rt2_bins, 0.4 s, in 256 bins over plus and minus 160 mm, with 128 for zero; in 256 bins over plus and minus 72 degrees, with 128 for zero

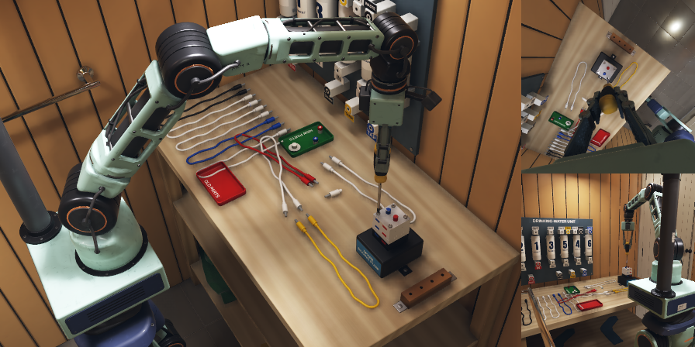R 575 -180 1165, 0 1 -100, -66 -75 -1, 28. Base. Camera -28 -877 2037, 30 64 -70, 86 -50 -9

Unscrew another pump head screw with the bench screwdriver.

0 129 129 130 127 128 48 255 128 128 128
